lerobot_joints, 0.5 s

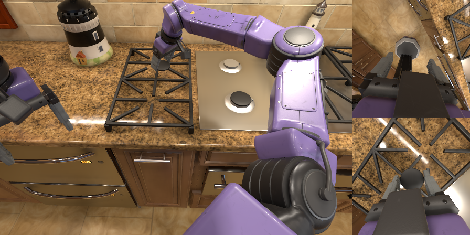R joints 122 63 54 77 82 76 162, 622 -459 104, 38 4 -92, 11 -99 0, 65. L joints 134 16 75 90 97 109 -146, 424 -7 248, 0 0 -100, 0 -100 0, 94. Torso joints 744. Camera 107 -54 542, 47 -44 -76, -69 -73 0
{"right_j1.pos": 121.5, "right_j2.pos": 63.2, "right_j3.pos": 54.5, "right_j4.pos": 77.5, "right_j5.pos": 82.4, "right_j6.pos": 75.5, "right_j7.pos": 162.2, "right_grip.pos": 69, "left_j1.pos": 134.2, "left_j2.pos": 15.6, "left_j3.pos": 74.9, "left_j4.pos": 90.1, "left_j5.pos": 97.3, "left_j6.pos": 108.8, "left_j7.pos": -146.4, "left_grip.pos": 100, "t1.pos": 743.7}

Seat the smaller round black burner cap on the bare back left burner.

{"right_j1.pos": 127.7, "right_j2.pos": 75.0, "right_j3.pos": 50.7, "right_j4.pos": 72.2, "right_j5.pos": 76.1, "right_j6.pos": 80.7, "right_j7.pos": 157.7, "right_grip.pos": 58, "left_j1.pos": 134.2, "left_j2.pos": 15.6, "left_j3.pos": 74.8, "left_j4.pos": 90.2, "left_j5.pos": 97.3, "left_j6.pos": 108.8, "left_j7.pos": -146.4, "left_grip.pos": 100, "t1.pos": 743.7}
